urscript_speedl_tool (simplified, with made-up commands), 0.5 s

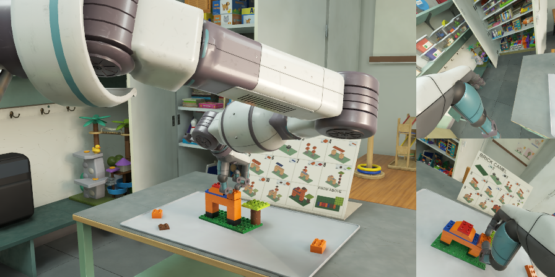R 77 407 1284, 2 100 6, 73 -6 68, 7, tips 24 38 133, 26 75 135, 9 55 79. L -436 57 1384, 0 100 0, 14 0 -99, 119, tips 22 14 152, 30 -130 154, 6 -130 154. Camera 522, 0 18 98, 100 1 0

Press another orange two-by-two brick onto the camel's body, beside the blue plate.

right: speedl(in_tool([-0.001, -0.002, 0.035, 0.03, -0.05, 0.00]), a=5)
right: rq_move(255)
right: set_thumb([0.000, 0.000, 0.000])
right: set_index([0.000, 0.000, 0.000])
right: set_middle([0.000, 0.000, 0.000])
left: speedl(in_tool([0.001, 0.000, 0.000, 0.00, 0.00, 0.00]), a=5)
left: rq_move(0)
left: set_thumb([0.000, 0.000, 0.000])
left: set_index([0.000, 0.000, 0.000])
left: set_middle([0.000, 0.000, 0.000])
